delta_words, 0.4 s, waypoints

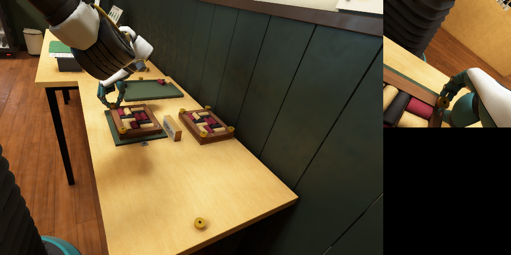R -243 379 701, 0 100 0, -92 0 -40, 18, tips 15 30 124, 24 63 125, 7 63 125, -10 42 56, -22 42 51. Base. Camera 430, 8 53 84, 99 -15 0

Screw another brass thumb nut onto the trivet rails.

R right 1 down 1 near 1 cw 41 close 15t501510497i499494498m499495498r500501500l501499501 B500500500
